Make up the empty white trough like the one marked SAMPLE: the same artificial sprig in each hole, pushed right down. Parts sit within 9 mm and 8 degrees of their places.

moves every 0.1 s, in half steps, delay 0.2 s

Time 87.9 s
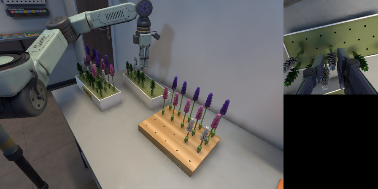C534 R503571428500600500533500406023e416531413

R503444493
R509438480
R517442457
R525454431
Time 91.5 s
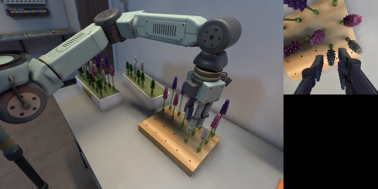C534 R542578331500600500533500406026e474523389

hold
R500500500500500500485
hold
hold
hold
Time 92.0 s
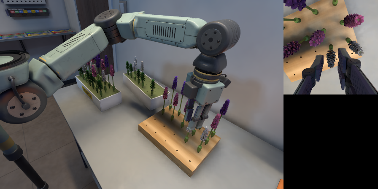C534 R542578331500600500533500406024e474523390

hold
hold
hold
hold
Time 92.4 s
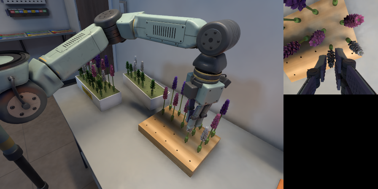C534 R542578331500600500533500406014e474523390

R500488500
R500472500
R500456500
R498446500
R492438510500502500500
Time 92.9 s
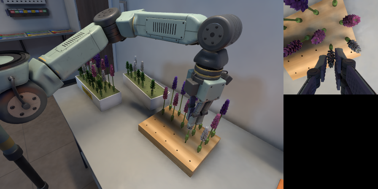C534 R542575331500600500533500406014e474522389

R481436521
R463438543500504500500
R447446560500506500500e441488537
R440454575500506500500e431498546
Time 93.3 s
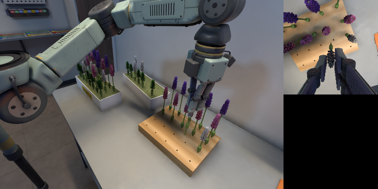C534 R539562334500600500532500405014e471517389

R439464584500506502500
R441474591500508502500
R448482596500508502500
R461490602500508502500
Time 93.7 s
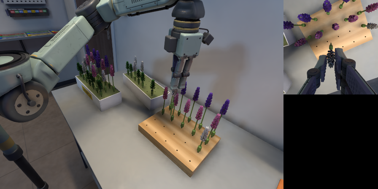C534 R527553349500600500528500404014e457516397

R478496605500508502500
R498502606500508500500
R512508607500508500500
R517516609502506500500
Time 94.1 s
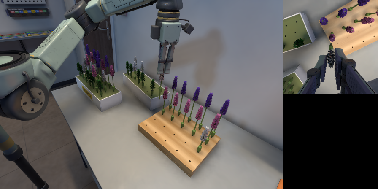C534 R520551370500600500522500402014e443519405

R512522604502506502500
R498522592
R487522575502504500500e469510511
R485516551e466496506
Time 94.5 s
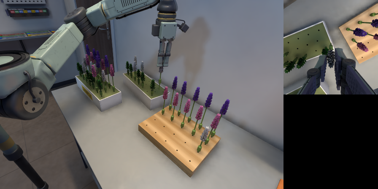C534 R522554392499600499517499401014e440524408

R487510531e474488500
R494504513e486490498
R497502505
hold
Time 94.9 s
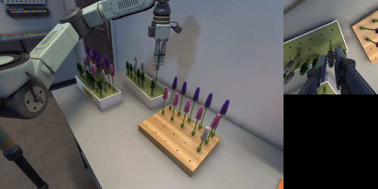C534 R519557401500600500516500401014e434524409

hold
R502512498
R504526497
R502532500
R502528500
